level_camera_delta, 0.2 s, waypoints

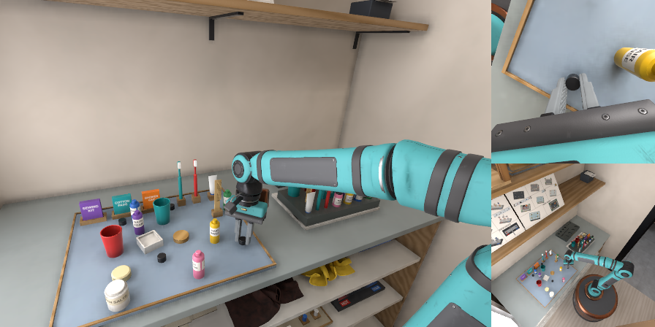R 21 524 603, -5 99 -13, -94 0 34, 22. Camera 557, 2 42 91, 100 -5 0

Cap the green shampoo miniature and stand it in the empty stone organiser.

R499468514500513500478
